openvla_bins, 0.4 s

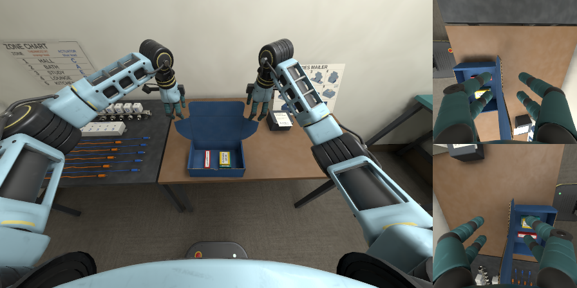R 153 -139 587, -3 46 89, -1 89 -46, 66, tips 19 -41 131, 19 41 131, -19 41 131, -19 -41 131. L -156 -136 589, 3 46 89, 0 -89 46, 43, tips 19 30 131, 19 -29 131, -19 -29 131, -19 29 131. Base. Head 0 52. Camera 1472, 0 -62 -79

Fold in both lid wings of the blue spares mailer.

128 145 148 98 122 137 121 128 134 128 128 123 128 128 123 128 128 134 128 128 145 148 98 136 122 71 129 123 128 128 133 128 128 133 128 128 123 128 128 128 128 128 128
